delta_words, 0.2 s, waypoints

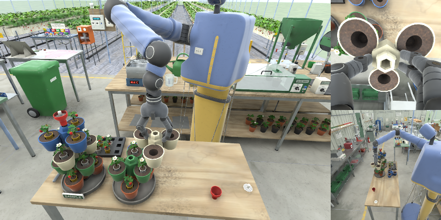R -41 517 590, 1 100 -1, 100 -1 -6, 56, tips 0 -40 176, 15 39 178, -15 39 178. Base. Camera 895, 0 54 84, 100 -1 0

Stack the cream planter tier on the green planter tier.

R left 51 up 5 away 5 tipaway 0 close 15t500524493i500480495m500480495 B500500500
